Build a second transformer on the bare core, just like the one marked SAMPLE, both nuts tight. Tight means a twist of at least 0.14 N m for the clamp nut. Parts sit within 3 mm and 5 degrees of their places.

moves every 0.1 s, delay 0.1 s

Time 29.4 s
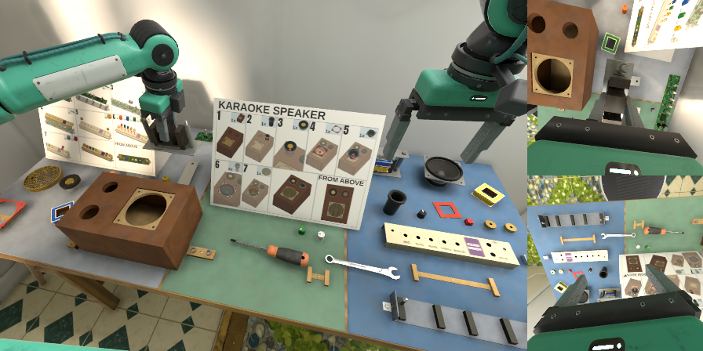C547 R564570324500600500400500507110e641527282 L440600376483599504521500598032e373553320

L529498454e508493506
L532498456e515492511
L535498458e522492516
L536498459e527492519
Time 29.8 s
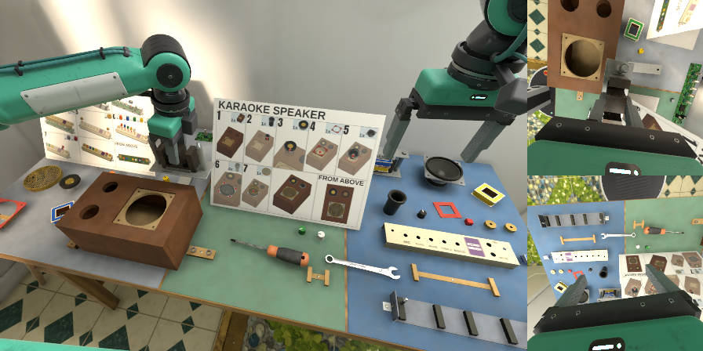C547 R564570324500600500400500507110e641527282 L452600356483598504520500598032e373552320

L537498459e533494522
L537498459e536492523
L537498459e541490524
L537498460e547479523
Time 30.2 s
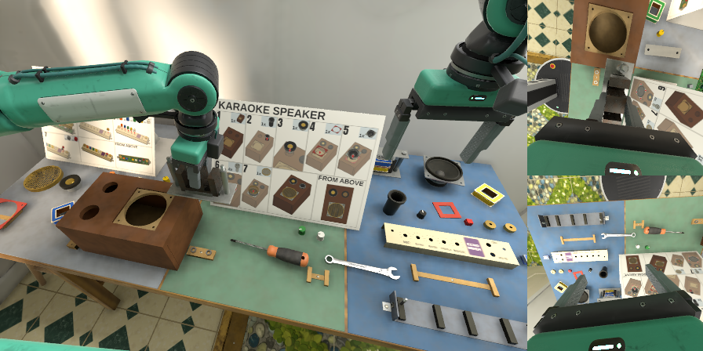C547 R564570324500600500400500507110e641527282 L467600338483599504520500598032e382552326

L537498460e552473522
L537499459e557478522
L536502459e561486521
L534508463e561492519
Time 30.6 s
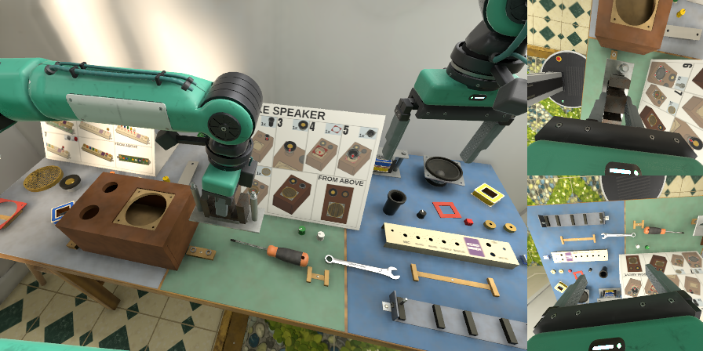C547 R564570324500600500400500507110e641527282 L483600321483599504520500598032e397546334

L529519469499501500500e559501516
L522529476e553510513
L514536485e542515510
L506540492e532519507
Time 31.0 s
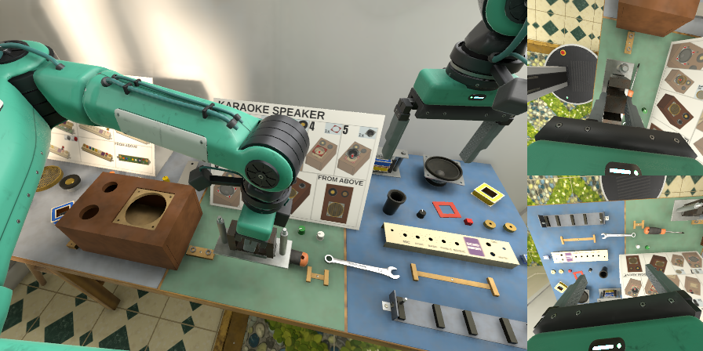C547 R563570324500600500400500507110e640527282 L495608308483598504521500598032e414548339

L502541497e526523505
L500541500e522523504
Re511505485 L500540501e521521503
Re511505485 L500538501e520520502
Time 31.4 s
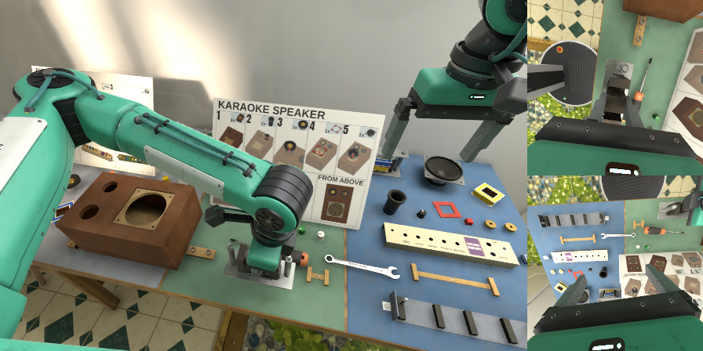C547 R563569324500600500400500507110e641527282 L497623306483599504521500598032e419558341

L500530500e520515502
L500520500e518510502
L500511501e516506502
L500506501e516503502
